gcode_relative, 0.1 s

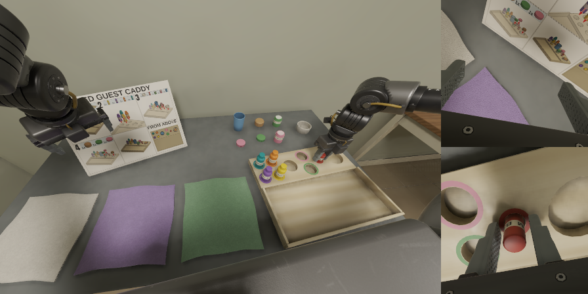R 421 -504 48, 0 0 -100, 2 -100 0, 34. L 482 285 264, 40 28 -87, 57 -82 0, 110. Base. Head -11 49. Camera 127 -16 554, 65 -13 -75, -20 -98 0

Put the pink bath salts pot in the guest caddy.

T1 G91 G1 X1.0 Y-0.2 Z7.0
